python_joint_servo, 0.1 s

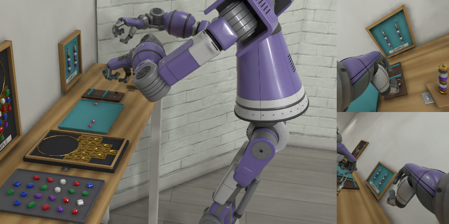R joints 52 33 -23 68 112 -54 -71, 604 -158 156, 37 58 -72, 40 60 69, 10, tips 17 29 106, 18 65 108, 6 43 74, -10 40 66. L joints 59 25 -69 106 4 -92 89, 505 50 57, 22 -6 -97, -91 -37 -18, 12, tips 17 -28 106, 17 -66 108, 6 -43 74, -10 -40 66. Torso joints 518. Base. Camera -265 1495 729, 32 -84 -44, -93 -37 4
right.servo_j([0.906, 0.576, -0.401, 1.192, 1.949, -0.940, -1.247])
right.gripper.move(0.010)
right.move_thumb(0.017, 0.029, 0.106)
right.move_index(0.018, 0.065, 0.108)
right.move_middle(0.006, 0.043, 0.074)
right.move_ring(-0.010, 0.040, 0.066)
left.servo_j([1.021, 0.437, -1.197, 1.851, 0.076, -1.597, 1.561])
left.gripper.move(0.012)
left.move_thumb(0.017, -0.028, 0.106)
left.move_index(0.017, -0.066, 0.108)
left.move_middle(0.006, -0.043, 0.074)
left.move_ring(-0.010, -0.040, 0.066)
torso.move(0.518)
base.move(0.000, 0.000, 0.000)

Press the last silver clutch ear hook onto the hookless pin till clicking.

right.move_middle(0.006, 0.043, 0.075)
right.move_ring(-0.010, 0.040, 0.067)
left.servo_j([1.005, 0.433, -1.205, 1.831, 0.057, -1.575, 1.570])
left.gripper.move(0.011)
left.move_thumb(0.017, -0.029, 0.106)
left.move_ring(-0.010, -0.040, 0.065)
